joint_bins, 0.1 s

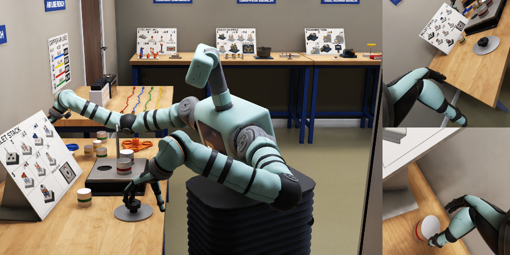R joints 64 56 11 57 73 -98 18, 672 -539 108, 0 0 -100, 100 -9 0, 69, tips 13 -1 105, 18 80 106, 3 80 105. L joints 43 85 -1 109 129 -91 13, 515 325 173, 0 0 -100, -68 73 0, 81, tips 13 10 103, 18 -89 104, 3 -90 105. Torso joints 116. Base. Camera 848 1360 707, -39 -87 -28, -91 41 0

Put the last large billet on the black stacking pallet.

123 126 128 130 126 133 126 205 128 131 129 128 126 128 128 126 128 128 128 128 128 128 128 128 255 128 128 128 128 128 128 128 128 128 128 128 128 128
